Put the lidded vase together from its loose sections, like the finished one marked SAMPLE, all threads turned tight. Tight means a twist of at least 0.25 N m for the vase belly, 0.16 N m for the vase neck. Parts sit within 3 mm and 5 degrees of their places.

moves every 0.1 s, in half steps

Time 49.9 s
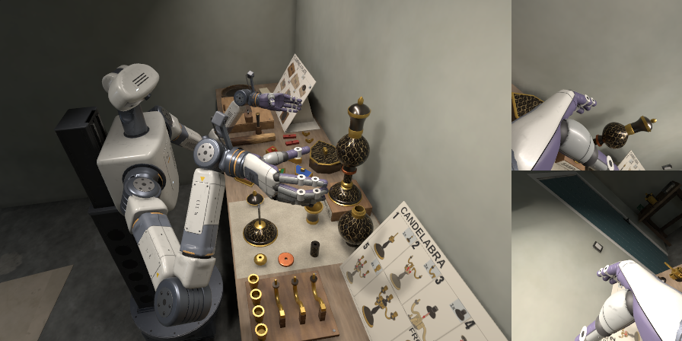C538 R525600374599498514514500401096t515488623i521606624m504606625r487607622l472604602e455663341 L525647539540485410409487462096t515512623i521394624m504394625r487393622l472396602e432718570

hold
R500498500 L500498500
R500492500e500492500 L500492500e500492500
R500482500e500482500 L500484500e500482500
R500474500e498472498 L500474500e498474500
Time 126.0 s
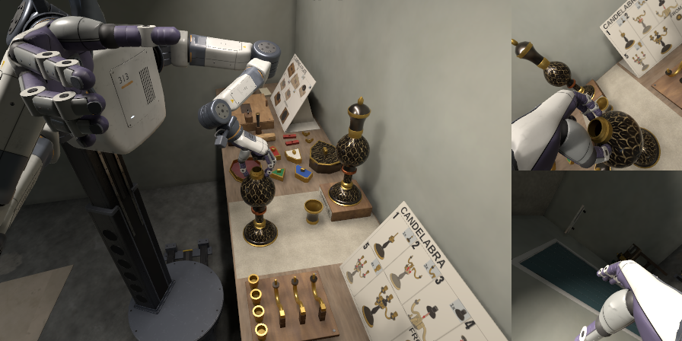C538 R476523313596498471471500404096t515488623i521606624m504606625r487607622l472604602e398585312 L495653439500600499400500492048t515485624i524422625m506422625r490460566l478461559e504594513

hold
L500500500502498502500
hold
hold
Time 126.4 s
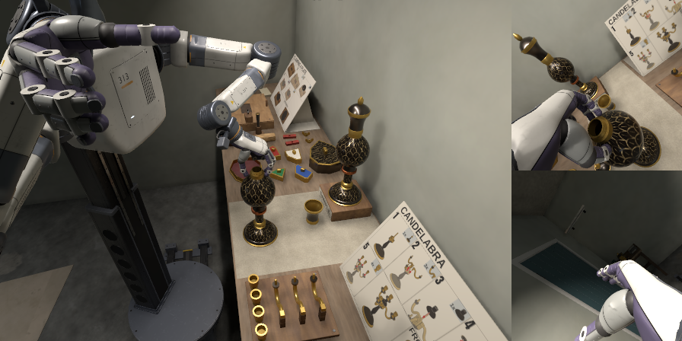C538 R476523313596498472472500404096t515488623i521606624m504606625r487607622l472604602e398585312 L495653439500600500401500489048t515485624i524422625m506422625r490460566l478461559e505594511

L500500500500502500500t500497500i500503500m500503500
L500500500500504500500t500495500i500505500m500505500
L500500500500506500500
L500500500500510500500t500496500i500504500m500505500
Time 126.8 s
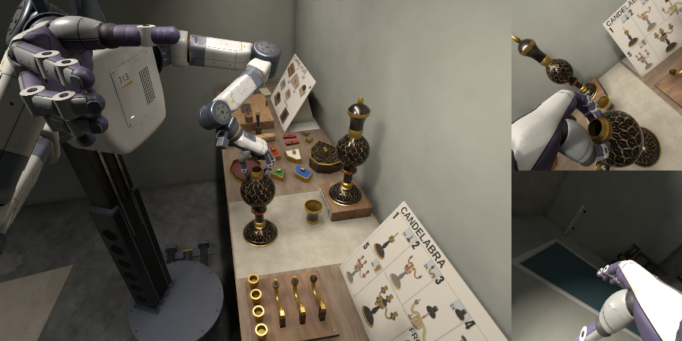C538 R476523313596498472472500404096t515488623i521606624m504606625r487607622l472604602e398585312 L495653439500600500400500492039t515480624i524426625m506426625r490460566l478461559e505593511

L500500500500520500500t500497500i500504500m500502500
L500502502500532500500t500501500i499500500m500501500
L498502500500554500500t500493499i499502500m500503499r500500499l501500499
L498502500500574500500t501486497i499505499m500506498r500500497l501500497e495460570
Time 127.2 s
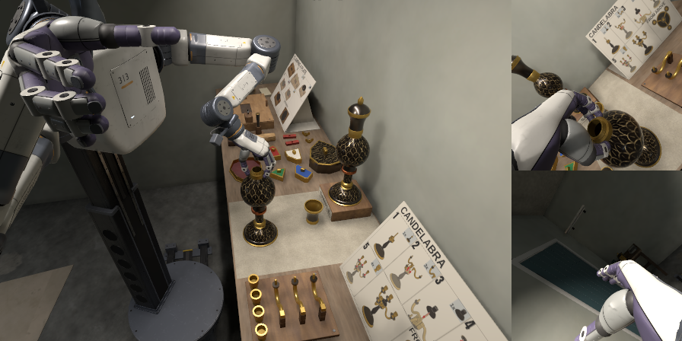C538 R476523313596498472472500404096t515488623i521606624m504606625r487607622l472604602e398585312 L495654439500600501402500520037t515479624i524426625m506427625r490460565l479461559e504591517

L500500502500592500500t501482496i499509498m500509497
L500500502498604500500r500500497l501500497
L500500502498612500500i499510498m500510497r500500497l501500498e473450591
Re500500500 L498500502498612502500l500500498
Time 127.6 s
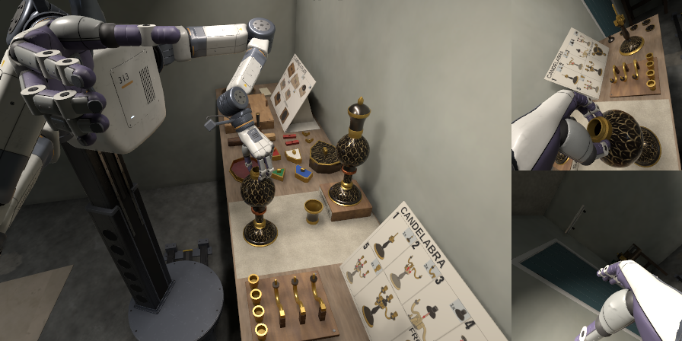C538 R476523313596498472472500404096t515488623i521606624m504606625r487607622l472604602e398585312 L495654439500600501439500579035t516478624i524427625m505428625r491460561l480461555e501582534

L498500500500598500500r499500497l500500498
L498500500498586500500l500500498e496422501
L498500500498576502500r500499497l500499498
L500500500500562502500
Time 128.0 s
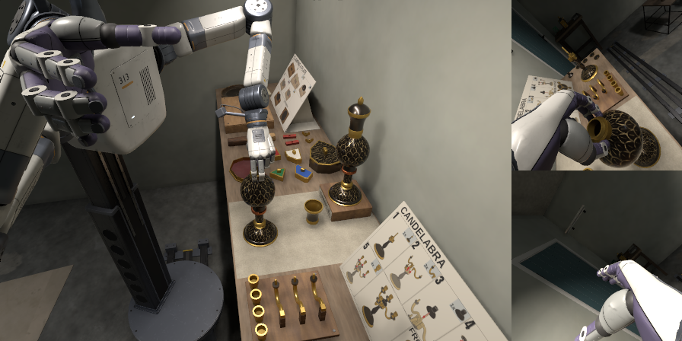C538 R476523313596498471471500404096t515488623i521606624m504606625r487607622l472604602e398586312 L495654439500600500492500600035t515478624i524428625m505428625r490460558l479460553e500566535

L502500500500548500500e504444460
L502498500500542498500r499499499l500499499e503502493
L500498500500542500500e503554524
L500500502500544500500t499483496r500499499l500499499e501576528
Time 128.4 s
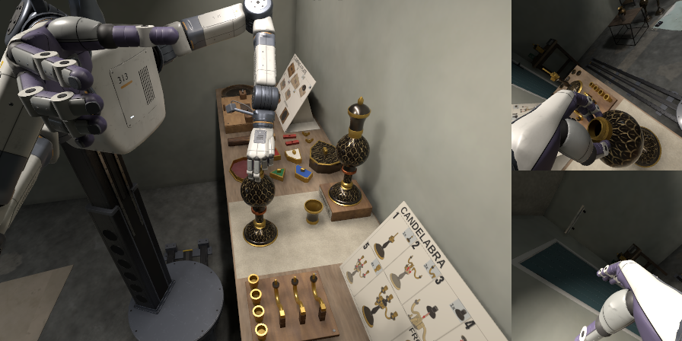C538 R476523313596498472472500404096t515488623i521606624m504606625r487607622l472604602e398586312 L495654439500600501521499598035t516478624i524428625m505429625r490459557l478459552e501563532

L500500500500558500500e502596520
L500500500500578500500e504596501
L500500502500596500500r499499499
L502500500500608500500
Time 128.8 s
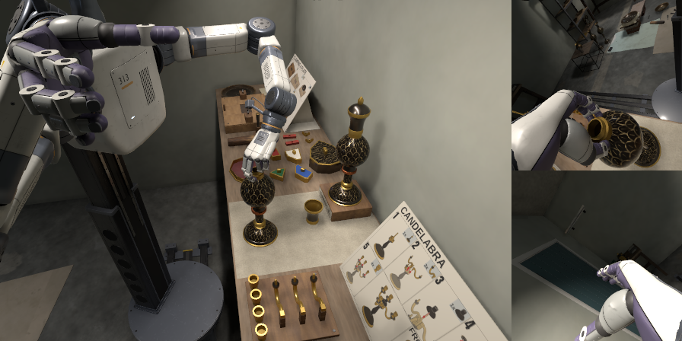C538 R476523313596498471471500404096t515488623i521606624m504606625r487607622l472604602e398586312 L495654439500600500569500573035t515478624i524428625m505428625r490458556l478459551e502580532

L502500500500614500500e522526414
L502500500500614500500
L500500500500614500500e517502397
L500500500500614500500
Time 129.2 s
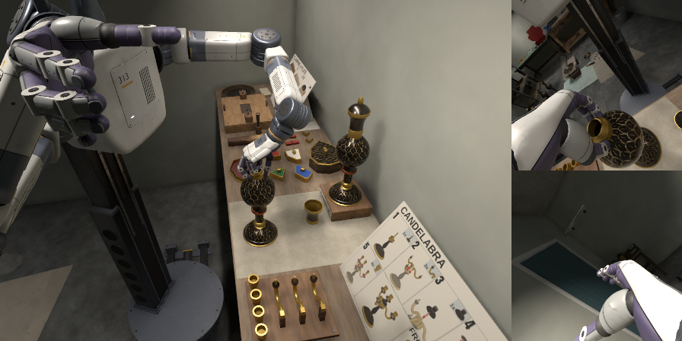C538 R476523313596498471471500404096t515488623i521606624m504606625r487607622l472604602e398586312 L495654439500600499600500504035t515478624i524428625m505428625r489457556l478459551e505585515

L500500498500614498500e507484399
L500500498502614498500e501472402
L500498500502608498500
L500498500502596498500
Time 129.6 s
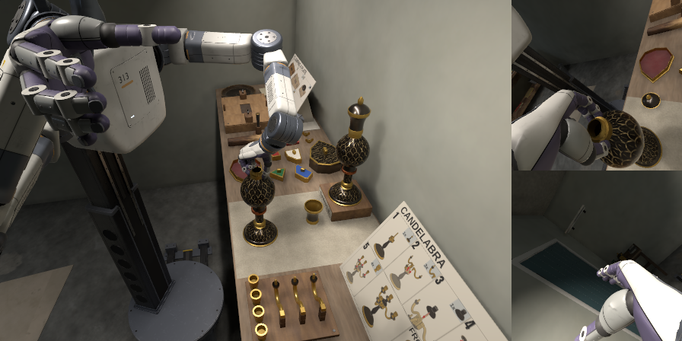C538 R476523313596498471471500404096t515488623i521606624m504606625r487607622l472604602e398585312 L495654439499600499576500435035t516478624i524428625m505429625r489457556l478459551e506581497

L500500500502572498500e495486456
L500500500502540498500
hold
hold
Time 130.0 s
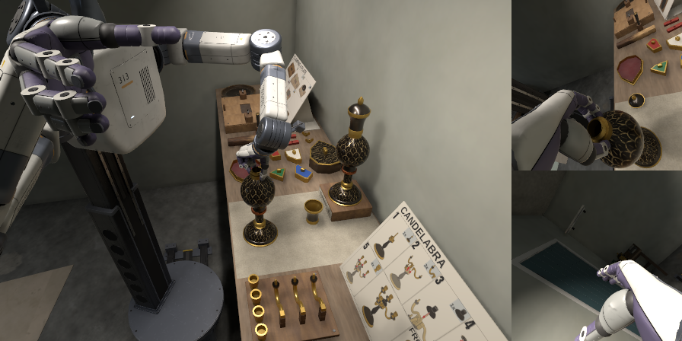C538 R476523313596498472472500404096t515488623i521606624m504606625r487607622l472604602e398586312 L495654439499600500558500418035t516478624i524428625m505429625r489457556l478459551e505580491

hold
L500498500500496500500t499490498i499505499m501505499
L500498500500488500500t500499500i500501500m500501500
L500498500500464500500t500502500i500498500m500498500
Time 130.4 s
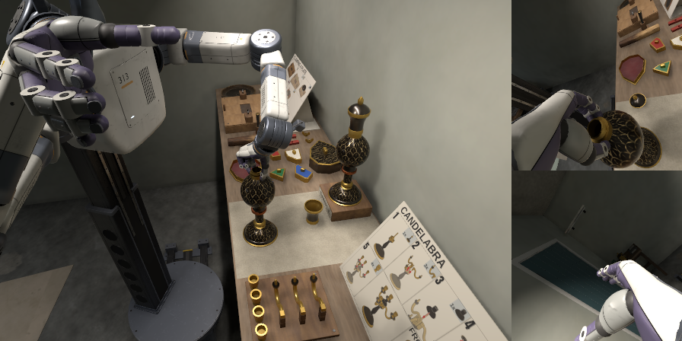C538 R476523313596498472472500404096t515488623i521606624m504606625r487607622l472604602e398586312 L495654439500600500562500422037t515479624i524427625m506427625r489457556l478459551e505580492

L500498500500436500500t500504500i500496500m499496500
L500500500500412500500t501504500i500496500m500496500e505510556
L502500502500402500500
L503500504500396500500t500502500m500498500r500502502l500501502e501506579
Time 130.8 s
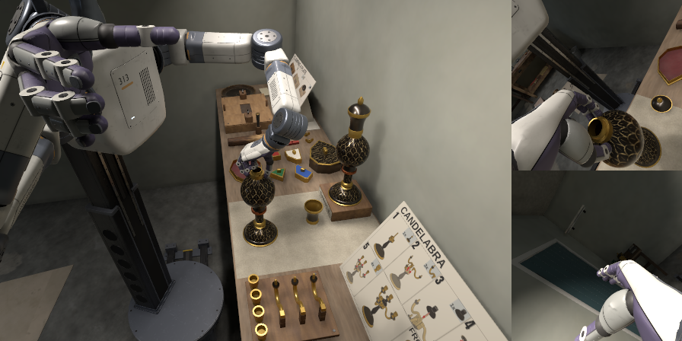C538 R476523313596498472472500404096t515488623i521606624m504606625r487607622l472604602e398586312 L496654439500600500595500470045t516483624i524423625m505423625r489458556l478459551e506582501

L501500504500394500500m501498500r500502506l500501503
L498500502500394500500i499499500r500500505l501503504e492498595
L498500502498394500500t500501500r500500503l501501505
L500498500498394500500r500500502e482488597
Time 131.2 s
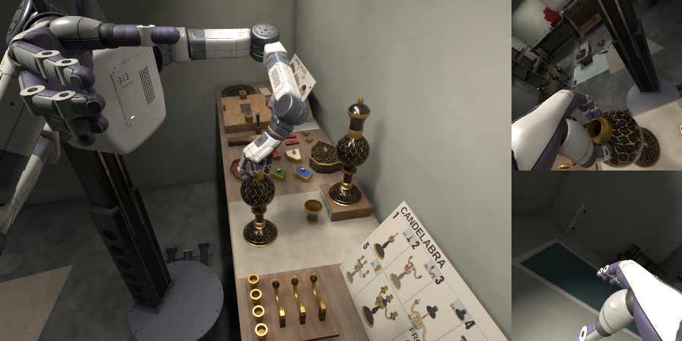C538 R476523313596498472472500404096t515488623i521606624m504606625r487607622l472604602e398586312 L496654439500600500591500542047t515484624i523422625m506422625r490459562l479461557e505582519

L500500500500394500500r500500502l500499503
L498500500500396500500r500500502l500500502e480464575
L498500500500398500500r500500502
L498498500498416498500r500500502e486444533
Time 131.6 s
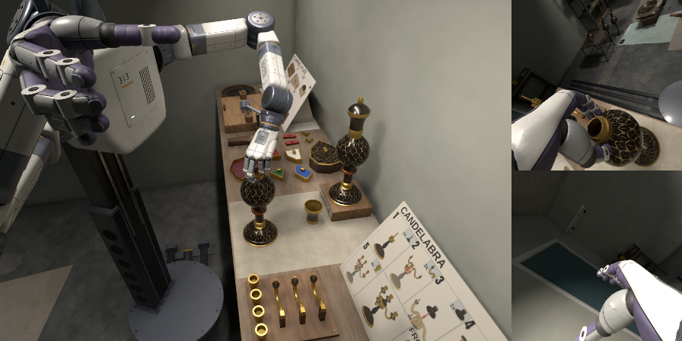C538 R476523313596498472472500404096t515488623i521606624m504606625r487607622l472604602e398586312 L496654439500600501543499590048t515484624i523422625m506422625r490459564l478461559e501576534

L498498500498434498500l501500501e492436512
L498500500500446500500
L498500500500448502500r500501501e497464494
L498502498500448502500e496500511
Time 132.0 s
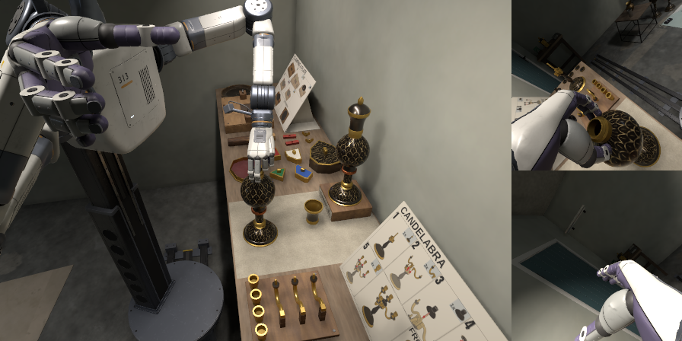C538 R476523313596498472472500404096t515488623i521606624m504606625r487607622l472604602e398585312 L495654439500600501506499600048t515484624i523422625m506422625r490460566l479461560e500566535

L498500500500446500500
L500500500500446500500
L502500500500442500500
L502500500500426500500
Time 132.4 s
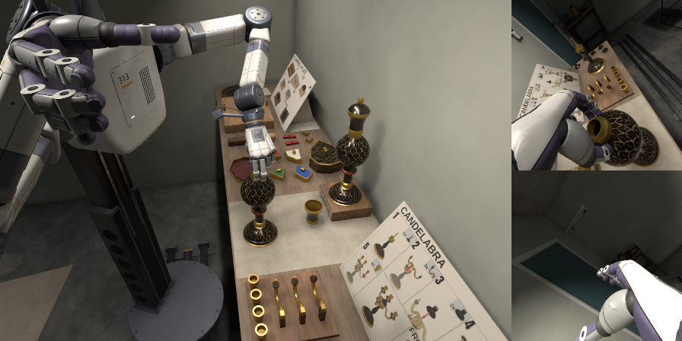C538 R476523313596498472472500404096t515488623i521606624m504606625r487607622l472604602e398586312 L495654440499600501468499595048t515485624i523422625m506422625r490460566l479461560e499574539

L502500500500408498500
L502498498500396498500e515560454
L499498496500392498500
L499500496500394498500
